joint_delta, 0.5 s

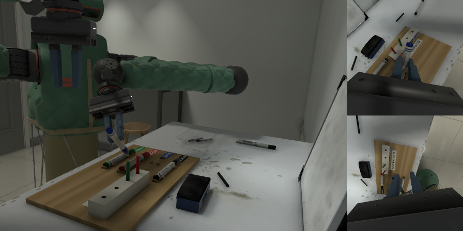R joints 106 36 -87 97 105 -100 90, 780 -110 260, -2 1 -100, -47 -88 0, 26. L joints 89 35 -87 125 44 -86 -121, 729 4 119, 71 -9 -69, -40 -87 -30, 15. Torso joints 455. Base. Camera 1359 -172 320, -86 46 -22, 46 89 5

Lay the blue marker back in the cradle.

R504501499501491500499500 L501540514354931448120485 B500500500
